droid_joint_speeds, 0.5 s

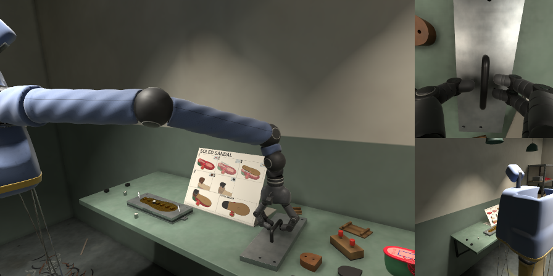R joints 88 57 -117 48 -67 18 -22, 786 -842 47, -1 1 -100, -28 96 1, 33, tips 0 -28 158, 15 27 160, -15 27 160. Torso joints 798. Base. Camera -33 -1476 620, 62 76 -20, 76 -64 -8

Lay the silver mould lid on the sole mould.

[0.00, 0.00, 0.00, 0.00, 0.00, 0.00, 0.00, 0.83, 0.000, 0.009, 0.001, 0.000, -0.009, 0.000, 0.000, -0.009, 0.000, 0.000, 0.000, 0.000, 0.000]
